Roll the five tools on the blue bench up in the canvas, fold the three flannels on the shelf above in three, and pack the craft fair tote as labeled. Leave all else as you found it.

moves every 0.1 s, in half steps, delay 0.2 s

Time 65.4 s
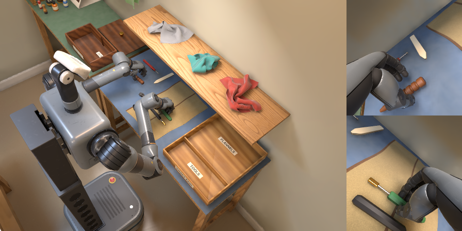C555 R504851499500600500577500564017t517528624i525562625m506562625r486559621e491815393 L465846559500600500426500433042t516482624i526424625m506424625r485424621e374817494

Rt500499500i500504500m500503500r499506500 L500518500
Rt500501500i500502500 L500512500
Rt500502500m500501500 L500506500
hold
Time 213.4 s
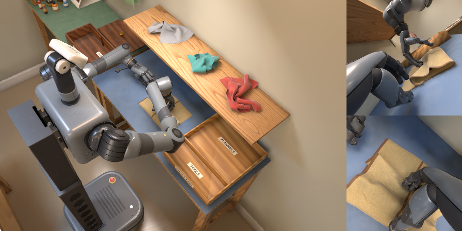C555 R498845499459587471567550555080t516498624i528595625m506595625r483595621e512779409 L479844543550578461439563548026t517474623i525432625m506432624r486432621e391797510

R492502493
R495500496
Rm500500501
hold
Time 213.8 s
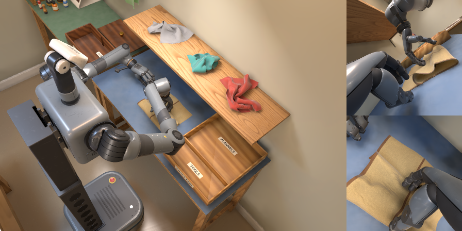C555 R496845497459586471567550555080t516498624i528595625m506595624r483595621e513780407 L479844543550578461439563548026t517474623i525432625m506432624r486432621e391797510

hold
R498500497
R494500495
R492502493m500499500
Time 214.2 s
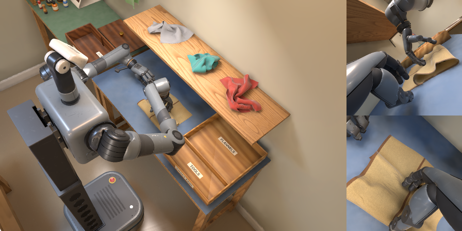C555 R496845497459586471567550555080t516498624i528595625m506595625r483595621e513780407 L479844543550578461439563548026t517474623i525432625m506432624r486432621e391797510

R491500492
R487500490
R487500490
R487500490
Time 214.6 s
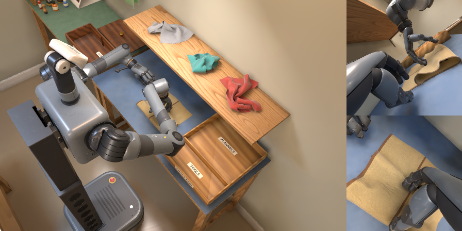C555 R494845496459586471567550555080t516498624i528595625m506595625r483595621e513780406 L479844543550578461439563548026t517474623i525432625m506432624r486432621e391797510

R487500490
R486502488
R486502488
R487502490m500497501
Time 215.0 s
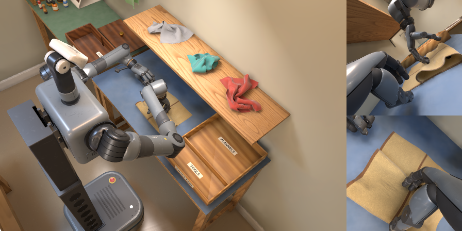C555 R492845494459587472567550555081t516498624i528595625m506596624r483595621e513781404 L479844543550578461439563548026t517474623i525432625m506432624r486432621e391797510

R487504490m500496501
Rm500494501
R492506493
Rm500492501
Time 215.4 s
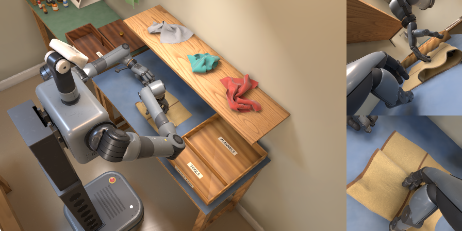C555 R490845493459587472567549555082t516498624i528595625m506599624r483595621e513782403 L479844543550578461439563548026t517474623i525432625m506432624r486432621e391797510

hold
Rm500491501
hold
Rm500491501
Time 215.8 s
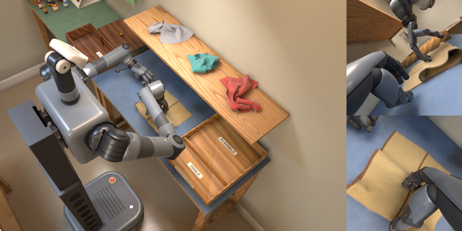C555 R490845493460587472567549555081t516498624i528595625m506598624r483595621e513782403 L479844543550578461439563548026t517474623i525432625m506432624r486432621e391797510

Rm500493500
hold
Rm500503500
R496502498m500506500
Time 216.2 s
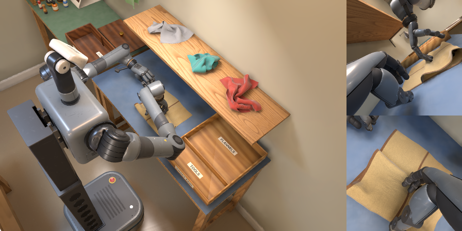C555 R489845492459587472567549555077t516498624i528595625m506589625r483595621e513782403 L479844543550578461439563548026t517474623i525432625m506432624r486432621e391797510

R494502495
R492502493i500499500m500504500
R491504492m500504500
R487504490i500497500e503498498
R486504488i500496500m500503500
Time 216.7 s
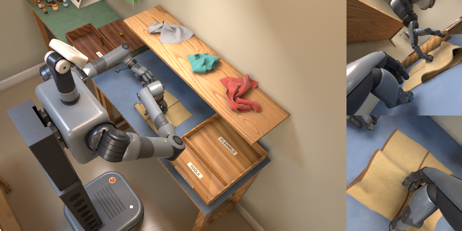C555 R488845491459587472567550555080t516498624i528597625m506593625r483595621e513782402 L479844543550578461439563548026t517474623i525432625m506432624r486432621e391797510

R486504488i499495501m500503500
R486504488i500497500
R486504488i500498500
R487504490i500501500m500502500
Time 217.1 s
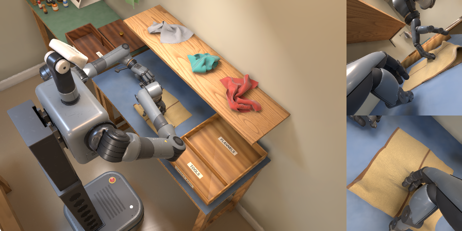C555 R486844489459587472567549555079t516498624i528594625m506595624r483595621e513782401 L479844543550578461439563548026t517474623i525432625m506432624r486432621e391797510

R487506490
R487506490i500502500m500499500
R491506492m500498501
R494506495m500497501
